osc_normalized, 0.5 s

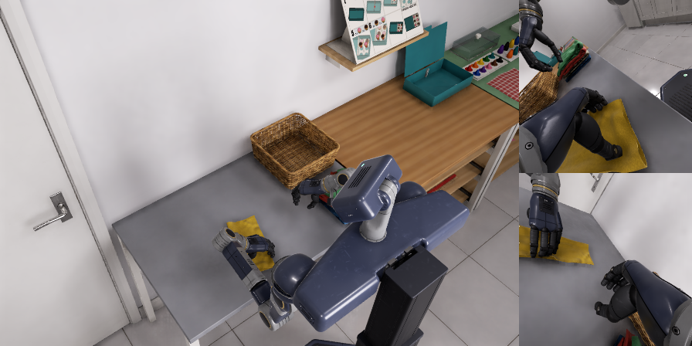R 475 -177 932, 14 10 -98, 81 57 17, 34, tips 15 22 124, 21 71 125, 4 71 125, -12 72 122, -28 74 109. L 429 62 819, -2 -10 -99, 16 98 -10, 81, tips 15 7 123, 21 -92 126, 4 -88 126, -12 -90 122, -29 -92 108. Base. Camera -398 676 2389, 55 -41 -73, -59 -80 0

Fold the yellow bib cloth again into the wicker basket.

[0.002, 0.002, 0.000, 0.000, 0.000, 0.000, 0.30, 0.000, 0.000, 0.000, 0.000, 0.000, 0.000, 0.000, 0.000, 0.000, 0.000, 0.000, 0.000, 0.000, 0.000, 0.000, -0.002, -0.033, -0.001, 0.032, -0.015, -0.002, -1.00, -0.003, -0.067, 0.033, 0.001, -0.030, -0.005, 0.000, -0.043, 0.001, 0.000, -0.042, -0.003, 0.006, -0.023, -0.011, 0.000, 0.000, 0.000]
